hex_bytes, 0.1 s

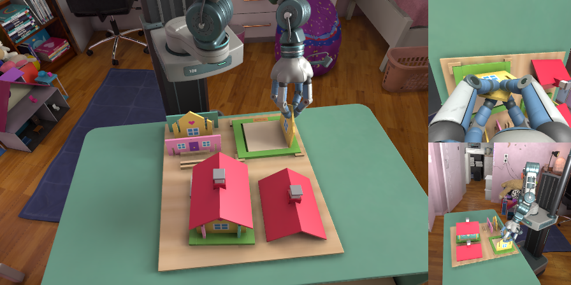R 194 563 579, 5 92 -38, -65 -26 -71, 6, tips 0 -12 155, 12 0 156, 0 13 156, -13 0 155. Camera 683, -4 77 64, 100 5 0

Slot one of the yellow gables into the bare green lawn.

7EE7EF81C800800800FFF800800800800800800800800800800800800
